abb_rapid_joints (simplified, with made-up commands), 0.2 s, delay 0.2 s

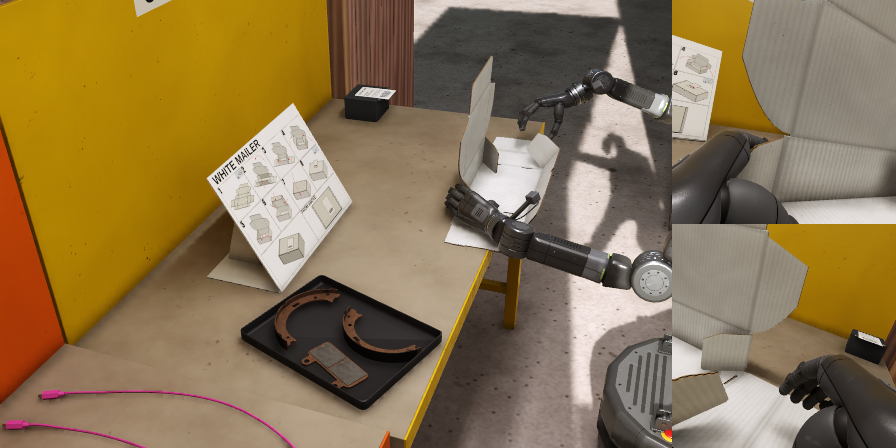R joints 27 45 -9 105 67 -52 9, 556 -250 859, 25 49 -84, 91 17 37, 66, tips 15 6 124, 21 88 125, 4 88 126, -12 88 122, -27 89 109. L joints 32 14 -5 75 92 -42 -25, 641 130 826, 29 -86 -41, -86 -5 -51, 87, tips 33 2 124, 21 -100 125, 4 -101 125, -12 -101 122, -28 -101 104. Torso joints 212. Base. Camera 263 1812 1810, 35 -78 -52, -92 -39 -5
T_ROB_R: MoveAbsJ [26.9,44.6,-9.5,104.7,67.2,-51.5,9.0], v10, fine, tool0;
T_ROB_R: g_MoveTo 66.3;
T_ROB_R: Set_thumb [15.1,6.4,124.3];
T_ROB_R: Set_index [21.4,87.6,125.5];
T_ROB_R: Set_middle [3.7,87.8,125.6];
T_ROB_R: Set_ring [-12.4,87.5,121.7];
T_ROB_R: Set_little [-27.4,89.3,109.2];
T_ROB_L: MoveAbsJ [32.5,14.2,-5.0,75.1,92.3,-41.6,-24.9], v10, fine, tool0;
T_ROB_L: g_MoveTo 87.4;
T_ROB_L: Set_thumb [33.3,2.0,124.2];
T_ROB_L: Set_index [21.0,-100.1,125.4];
T_ROB_L: Set_middle [4.2,-100.7,125.5];
T_ROB_L: Set_ring [-12.4,-100.9,121.6];
T_ROB_L: Set_little [-28.2,-100.6,104.4];
Set_torso [212.3];
Set_base [0.0,0.0,0.0];

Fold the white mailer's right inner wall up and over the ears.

T_ROB_R: MoveAbsJ [-4.1,49.7,5.9,119.0,67.2,-29.7,-11.6], v800, fine, tool0;
T_ROB_R: g_MoveTo 66.4;
T_ROB_R: Set_thumb [15.2,6.5,124.3];
T_ROB_R: Set_index [21.4,87.4,124.7];
T_ROB_R: Set_middle [3.6,87.7,125.7];
T_ROB_R: Set_ring [-12.4,87.7,121.7];
T_ROB_R: Set_little [-27.3,89.5,109.4];
T_ROB_L: MoveAbsJ [31.6,12.8,-4.8,73.5,93.0,-41.5,-29.2], v80, fine, tool0;
T_ROB_L: g_MoveTo 96.0;
T_ROB_L: Set_thumb [13.6,19.1,119.2];
T_ROB_L: Set_index [20.7,-95.7,126.5];
T_ROB_L: Set_middle [4.1,-100.5,125.5];
T_ROB_L: Set_ring [-12.4,-101.1,121.6];
T_ROB_L: Set_little [-28.3,-100.6,104.4];
Set_base [0.0,-0.1,0.0];
